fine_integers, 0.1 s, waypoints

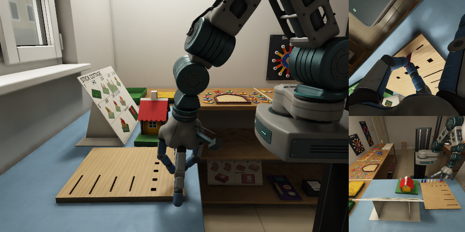R 418 188 61, 13 -21 -97, 99 9 12, 0, tips 0 -8 158, 124 0 139, 0 9 158, -124 0 138. Base. Camera 376 774 382, 8 -95 -29, -100 -8 -1
41827,18771,6137,19639,21261,-968,0,0,-801,15792,12358,0,13856,0,920,15813,-12384,0,13831,0,0,0

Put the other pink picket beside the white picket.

41789,18792,6208,19644,21266,-965,50,0,74,15118,11963,0,14251,0,-646,14741,-11990,0,14226,25,0,11
